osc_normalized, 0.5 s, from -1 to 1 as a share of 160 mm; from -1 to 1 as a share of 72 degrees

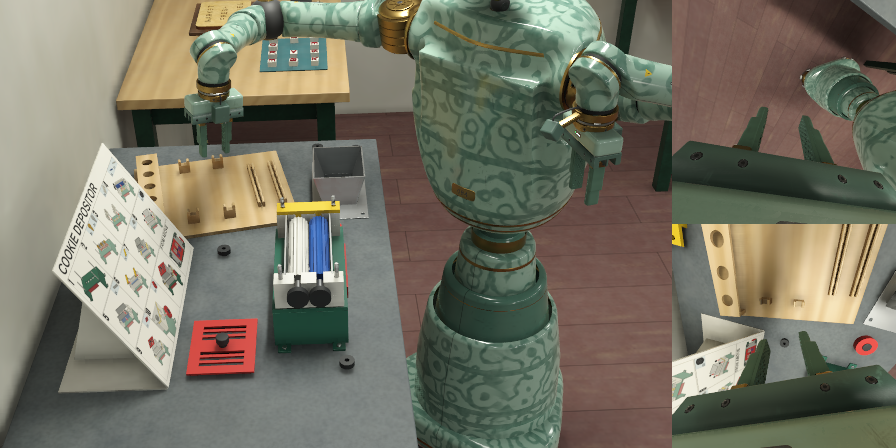R 473 -408 196, 9 -3 -100, -95 30 -9, 40. L 311 349 327, 0 0 -100, -52 -85 0, 42. Base. Camera 1504 943 1125, -60 -58 -56, -69 73 -2

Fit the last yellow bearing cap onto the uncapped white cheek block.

[0.000, 0.000, 0.000, 0.000, 0.000, 0.000, 0.28, 0.000, 0.000, 0.000, 0.000, 0.000, 0.000, 0.23, 0.334, -0.151, 0.001]
